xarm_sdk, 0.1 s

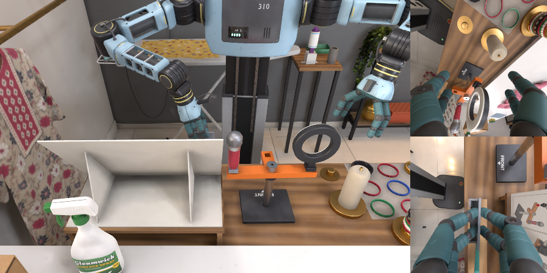R 386 -142 191, -3 32 -95, 99 11 1, 0, tips 18 -5 130, 19 8 130, -19 7 130, -19 -7 130. L 414 305 286, 20 -28 -94, 81 59 0, 99, tips 19 58 131, 19 -57 131, -19 -58 131, -19 58 131. Base. Camera 1148 -25 780, -78 -11 -61, -12 99 -2
right.set_servo_cartesian([385.6, -142.4, 191.4, 179.7, -18.5, 96.5])
right.set_gripper_position(0)
right.move_thumb(18.5, -5.3, 130.0)
right.move_index(18.6, 8.2, 130.4)
right.move_middle(-18.6, 6.6, 130.4)
right.move_ring(-18.6, -6.9, 130.4)
left.set_servo_cartesian([413.9, 305.0, 286.3, -179.9, 20.0, 126.0])
left.set_gripper_position(755)
left.move_thumb(18.8, 58.1, 130.9)
left.move_index(18.6, -57.4, 131.4)
left.move_middle(-18.6, -57.5, 130.9)
left.move_ring(-18.6, 57.7, 131.4)
base.move(0.0, 0.0, 0.0)

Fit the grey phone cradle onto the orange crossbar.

right.set_servo_cartesian([392.8, -81.5, 242.8, 179.4, -18.9, 98.0])
right.move_thumb(18.5, 18.4, 114.3)
right.move_index(18.6, -28.0, 102.9)
right.move_middle(-18.6, -29.6, 101.9)
right.move_ring(-18.6, 28.7, 102.6)
left.set_servo_cartesian([414.1, 305.2, 286.1, -179.9, 19.9, 126.0])
left.set_gripper_position(758)
left.move_thumb(18.8, 58.2, 131.6)
left.move_index(18.6, -57.0, 131.1)
left.move_middle(-18.6, -57.9, 130.8)
left.move_ring(-18.6, 57.1, 130.8)
